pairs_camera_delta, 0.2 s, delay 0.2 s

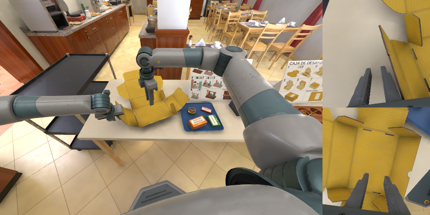R -68 -40 656, 0 66 75, 46 67 -59, 38. L -282 68 693, -12 32 94, 96 -21 20, 24. Base. Head -15 48. Camera 602, 0 -67 -74

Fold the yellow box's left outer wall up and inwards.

R: position x=-56 y=-1 z=+0 rotation rx=-0.4 ry=-13.7 rz=-15.1 grip=-9 | L: position x=-4 y=+9 z=+11 rotation rx=+10.7 ry=-2.4 rz=+2.1 grip=-23 | head pan=+0.1 tilt=+0.0
